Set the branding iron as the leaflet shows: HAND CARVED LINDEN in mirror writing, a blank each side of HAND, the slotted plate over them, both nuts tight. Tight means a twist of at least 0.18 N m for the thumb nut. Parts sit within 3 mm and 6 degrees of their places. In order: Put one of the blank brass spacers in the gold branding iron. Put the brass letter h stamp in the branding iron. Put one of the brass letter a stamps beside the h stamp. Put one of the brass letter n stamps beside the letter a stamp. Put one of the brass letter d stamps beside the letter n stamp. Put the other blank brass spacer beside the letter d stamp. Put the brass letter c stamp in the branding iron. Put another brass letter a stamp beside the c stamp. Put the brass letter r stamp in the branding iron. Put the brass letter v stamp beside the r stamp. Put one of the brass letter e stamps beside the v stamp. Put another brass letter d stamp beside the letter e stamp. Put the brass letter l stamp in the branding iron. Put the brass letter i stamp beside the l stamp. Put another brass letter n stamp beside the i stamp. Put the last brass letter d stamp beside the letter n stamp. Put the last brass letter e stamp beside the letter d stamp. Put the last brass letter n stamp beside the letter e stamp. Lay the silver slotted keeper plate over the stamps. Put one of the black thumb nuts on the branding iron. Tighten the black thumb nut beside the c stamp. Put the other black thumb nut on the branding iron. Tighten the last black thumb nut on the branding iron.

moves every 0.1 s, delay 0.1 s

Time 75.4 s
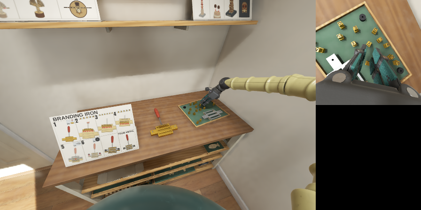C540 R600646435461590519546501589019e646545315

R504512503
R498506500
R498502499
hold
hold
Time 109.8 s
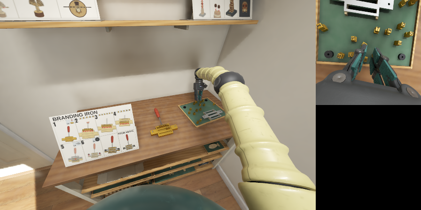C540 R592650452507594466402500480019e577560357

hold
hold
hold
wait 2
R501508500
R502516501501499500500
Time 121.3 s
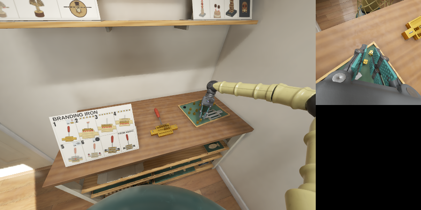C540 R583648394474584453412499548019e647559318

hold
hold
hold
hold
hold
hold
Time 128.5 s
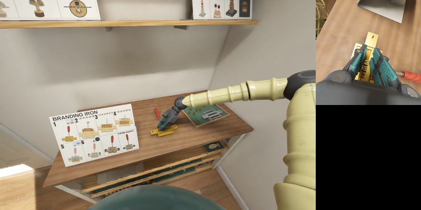C540 R504654371448584483469500595019e628549332

R502480503500497499500
R514478513501491497500
R527481525502484495500
R538487533504477493500
R542492536505472491500
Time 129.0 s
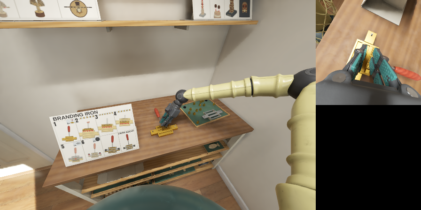C540 R510646377454586479458500591019e629546331

R542496536507468490500e490502508
R541499534508467491500
R542500532510467492500
R543500532511466493500
R543501532512466494500
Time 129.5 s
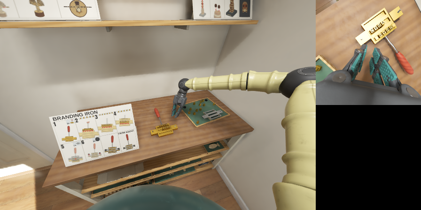C540 R533643395482595474415499553019e626546333

R544502532512467495500e507503496
R548503534512467497500
R550505535512469499500
R546506533511473500500
R541507530509478500500e515513492
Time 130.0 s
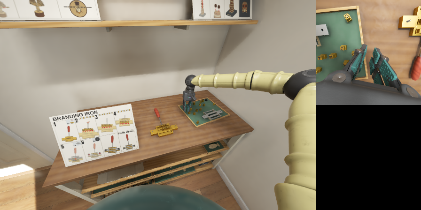C540 R557644413499599490400498495019e630548331

R532510524506484500500
R523514517504490500500
R511514509503495500500
R503511503501498500500
R499506500
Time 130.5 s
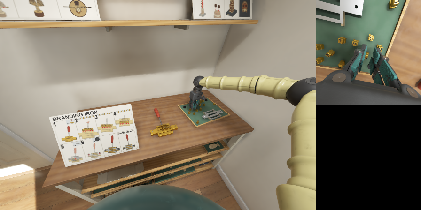C540 R573650425499600499405499470019e634554329

hold
hold
hold
hold
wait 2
R500507500501501499500
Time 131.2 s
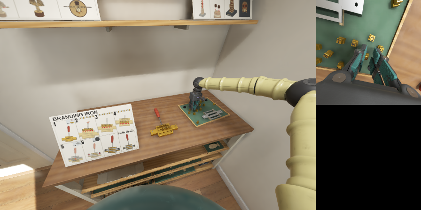C540 R573652425499600499405499469019e634555329

R500514501501503499500
R500516501
R500511501
R500505499e501506501
R499501499500500500481
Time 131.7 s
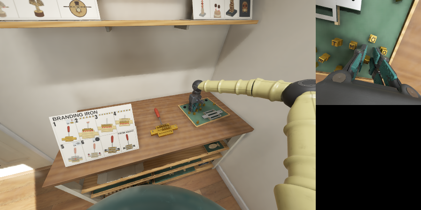C540 R573658425500600500404500472019e633556330

hold
hold
hold
R500498500
R500490500
R498481498500501500500
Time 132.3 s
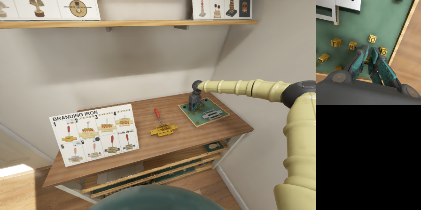C540 R573658425500600500404500472012e634558330

R489473491500506501500
R478470482500512501500e503483493
R464476472500519502500e501482494
R454485464499525503500e498482496
R449492460499530504500e496484498
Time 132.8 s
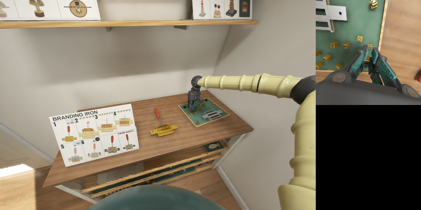C540 R564646418498600501401498489012e635549327

R447495460500532504500e494485500
R449497462501533504500e491485502
R451498463501534504500e486481504
R451500464501533504500e472462505
R452500465502532504500e455444506
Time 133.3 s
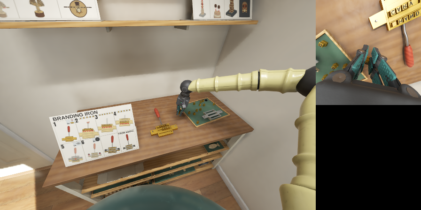C540 R537643397493600505412492547012e630540327

R452499466502531503500e452449506
R453499465502530503500e454463507
R456502466502527502500e455472508
R458503469502523502500e455477509
R462504473502518501500e458483509
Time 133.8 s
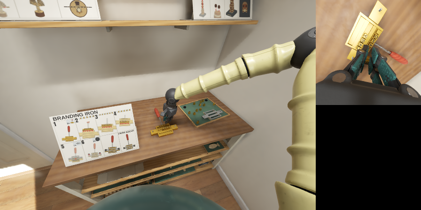C540 R512643378493599513451485586012e605516331

R470506477501512501500
R481509485501507501500
R493511494
R499509499500501500500
R500504500
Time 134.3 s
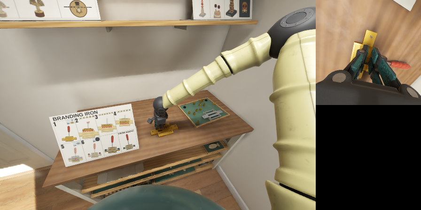C540 R499648368495598517469482594012e589511335

hold
hold
hold
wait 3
R499504500
R499509500499500501500
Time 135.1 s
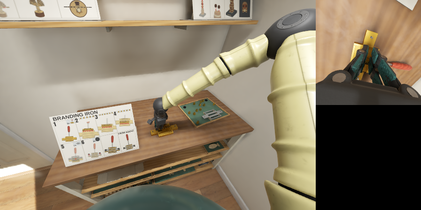C540 R499649368495598517470482594012e588512336

R500511500
R500511500
R500510500e498507505
R500508499e499506504
R502505499e500502501
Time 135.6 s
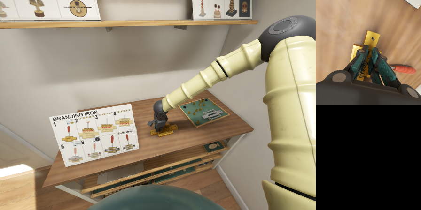C540 R498654368494599516470483594012e587515338

R503503498e501502500
R502501500495500498500e502507503
R501502502489500496500
R500504503488500496500
R500504503491500497500
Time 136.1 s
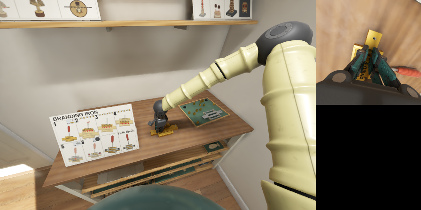C540 R499656369497600509470491595012e588519340

R500501502495500498500
hold
hold
R501500500500500500515
R501500500500500500507
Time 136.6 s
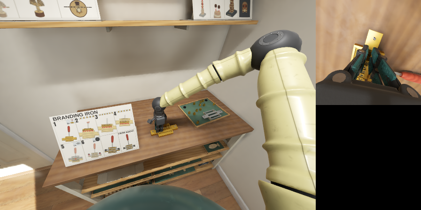C540 R499657369500600500469500595012e588523342

hold
hold
R499498500
R499489500500502500500
R501478502500506500500
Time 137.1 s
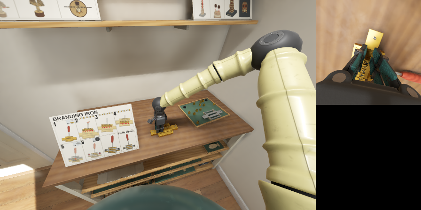C540 R499657369500600499469500595019e588523342

R513474511500516500500e514486488
R526478520500527500500e521488486
R533486525500534500500e519489486
R533492525500536500500e514491488
R531495524500536500500e510492490
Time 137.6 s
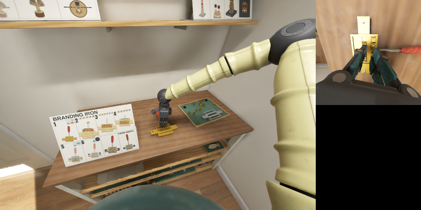C540 R509646377499600500506500600019e595516336

R530496523500537500500e507491492
R530497521500537499500e505492493
R530498520500536499500e503492493
R530499519500536500500e502493494
R529499518500536500500e501492494
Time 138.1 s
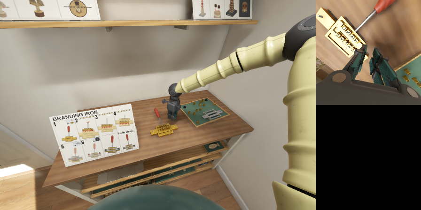C540 R525644389499600500568501573019e600512331

R530499518500536499500e500492495
R530499517500537499500e499493496
R529500516500537500500
R530500515500536500500
R530499515500536499500e496494497
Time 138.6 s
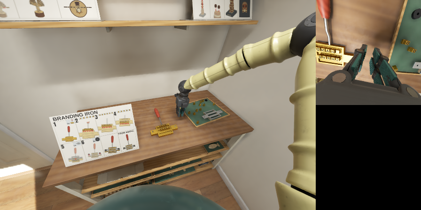C540 R542645398499600500599501512019e601508328

R530499514500536499500e496495497
R531501513500536499500e496495498
R532501513500536500500e496496499
R532501514500536500500e496497500
R533501514500536499500e496499501
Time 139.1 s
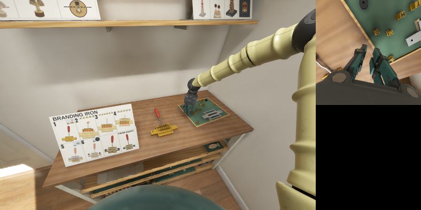C540 R559645406499600500584501446019e599506327

R536502515500536499500
R537504515500535500500
R533508514500529500500
R527511512500522499500
R515513507500513499500
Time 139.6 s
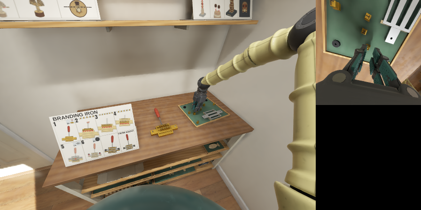C540 R577647414499600500535500406019e598507329

R504512503e501508505
R500507500
hold
R499500499
hold
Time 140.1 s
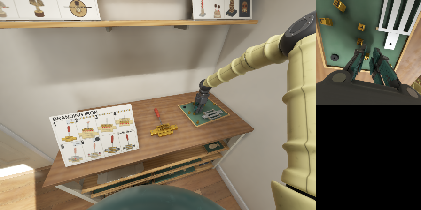C540 R582652416499600500524500403019e598511331

hold
hold
hold
R499508499500499500500
R498515499501498500500
R498517499
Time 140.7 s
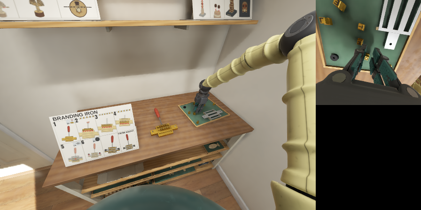C540 R581653416499600500525500403019e598511332

R499512500
R500506500
R500501501500500499481
hold
hold
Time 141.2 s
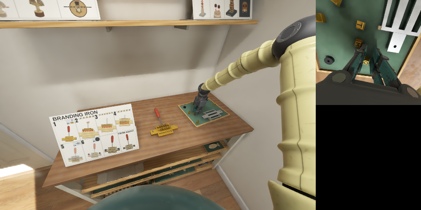C540 R581658416500600500526500403019e597514334

hold
R500498500
R499489500
R497479499500498500500
R487472494499487500500e505485488
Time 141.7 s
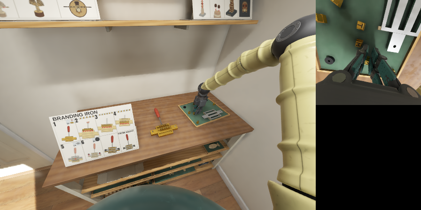C540 R581657416500600500526500403012e596513333

R475471490498475500500e506485487
R466478487498467499500e501488491
R462488486498464499500e497493496
R462494485498464499500e496497499
R463496486498464498500e496498501
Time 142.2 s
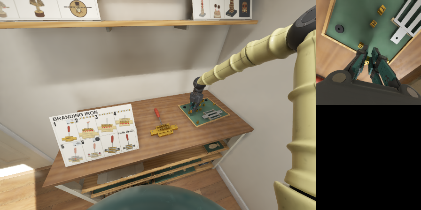C540 R567645411502600499567498425012e597506328

R464497485499463498500
R465498485499463499500
R466499485499463499500e495500501
R466499484499463498500e495501502
R467499484500464498500e494500502
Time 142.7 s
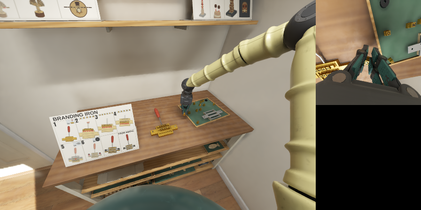C540 R548644403506600500599494486012e594505329

R467499483500464498500e493499502
R467500482500463498500e494499502
R468500481501463499500e494499501
R469500480501464499500e495499501
R469500479501464499500e496499501
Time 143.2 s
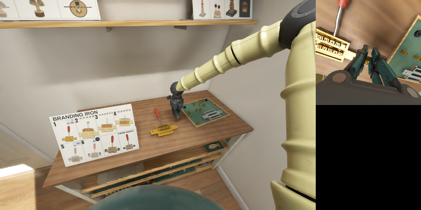C540 R531643393509599506584490553012e590504330

R468500478501463499500e495499501
R468500477501463499500e496500501
R469500476502463499500e496501502
R468501475502463500500e496502503
R466502473502464500500e494502504
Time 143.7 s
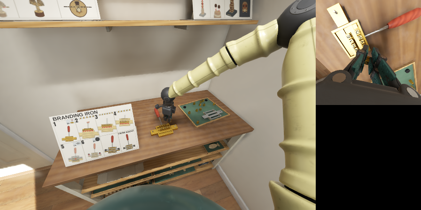C540 R514644381505599514530486594012e587503330

R465502473502465500500e492504505
R467504475501471501500e491505506
R473507480500478501500e490506507
R485510489500488501500e491506506
R494511496e495507506
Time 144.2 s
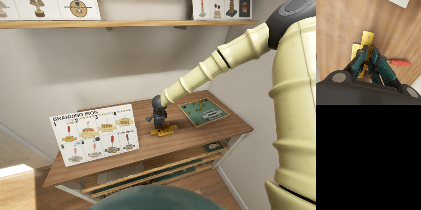C540 R496646368495599517474483595012e581505333

R499507499500500500500e498505504
hold
hold
R500500500
hold
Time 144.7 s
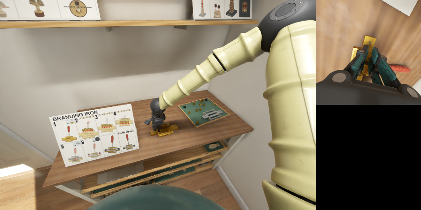C540 R495649367495598516470483594012e580507335

hold
R500499500
hold
hold
hold
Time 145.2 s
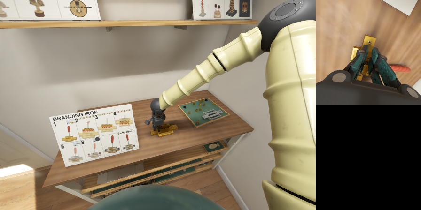C540 R495649367495598517470483594012e580507335

R499504500500499500500
R499509500
R499510500
R499509499
R500507499
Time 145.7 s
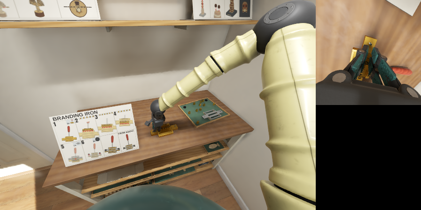C540 R495652367495599516470483594012e578508336

R500505500
R501503501
R502501500
R503500500
R503500501
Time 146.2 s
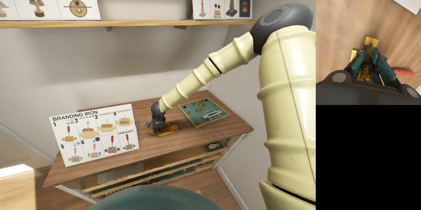C540 R495654367494598516470483594012e577509337

R502502501
R501503500
R501504499
R501504498
R501503500495500498500e505510505
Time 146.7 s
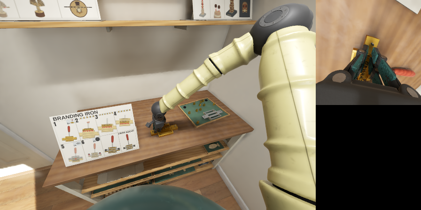C540 R496655367494598516470483594012e578509337

R500503502490500496500
R500505503488500496500
R500505503490500497500
R500503501495500498500
hold
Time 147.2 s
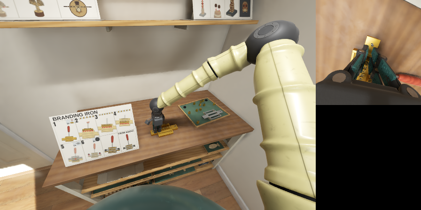C540 R495657368499600500469499595012e581517341

hold
R500500500500500500514
R500500500499500500507
hold
hold
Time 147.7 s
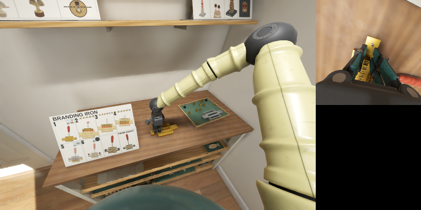C540 R495657368499600500469500595019e581518342

R500498500
R500489500501501500500
R502480503501505500500
R512476514500516500500
R522479526500527500500e517490489
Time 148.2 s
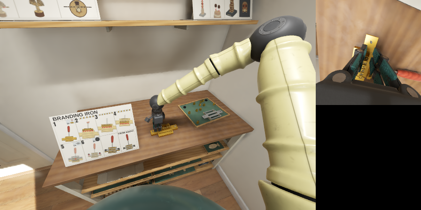C540 R496651369500600501475499597019e582515340

R528486533500534500500e516493491
R530493533500536500500e510494493
R528495531500536500500e506494494
R526496528500536500500e503494495
R527497527500536500500e501494496
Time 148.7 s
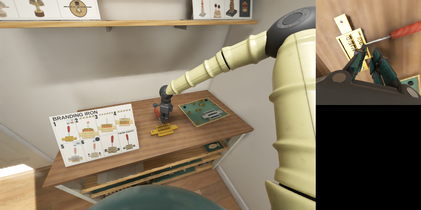C540 R511645386499600500538500592019e589511335

R526498526500536500500e499495497
R526498525500536499500e498495498
R525498524500536499500e496495498
R525499522500535500500e495495498
R525499521501535500500e495496498
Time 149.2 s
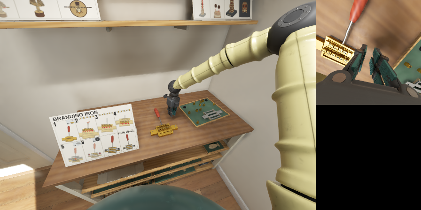C540 R525645400500600500588500547019e589509334

R526499520501536499500e495496499
R525499519500536500500
R525500518500536500500
R525500518500536500500
R525499517500536500500
